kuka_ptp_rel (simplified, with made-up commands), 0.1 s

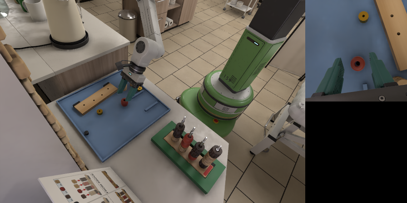R joints 50 84 -136 117 21 -46 -92, 823 26 796, 48 14 -87, 29 -96 0, 48. Torso joints 431. Base. Camera 1004 497 1366, -38 -52 -77, -88 47 11

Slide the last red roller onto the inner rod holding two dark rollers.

PTP_REL {A1 -0.12, A2 -0.74, A3 -0.26, A4 -0.79, A5 -0.49, A6 0.18, A7 -0.03}
